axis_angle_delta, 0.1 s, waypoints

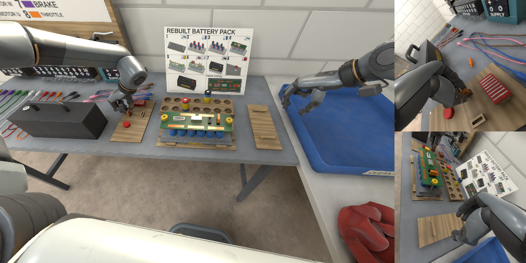R 527 -246 174, 0 0 -100, 63 78 0, 32, tips 16 22 123, 26 71 124, 6 71 124, -13 41 67. L 555 400 43, 0 -1 -100, 5 -100 0, 6, tips 16 -33 124, 24 -56 126, 6 -56 125, -13 -40 67. Base. Head 9 52. Camera 125 12 496, 61 10 -78, 16 -99 0

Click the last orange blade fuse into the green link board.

right position: 0.0 0.0 -0.1; rotation: -0.88 0.32 -0.34 0.4; gripper: 3.3; thumb: -0.1 0.0 0.0; index: 0.0 0.0 0.0; middle: 0.0 0.1 0.0; ring: 0.0 0.0 -0.1
left position: 0.1 0.0 0.1; rotation: 0.09 0.99 0.04 0.3; gripper: 0.0; thumb: 0.5 -3.5 -1.7; index: -0.1 1.8 -0.9; middle: 0.0 1.5 -0.9; ring: 0.0 0.0 -0.3
base: 0.0 0.0 0.0
head: -0.6 -0.1
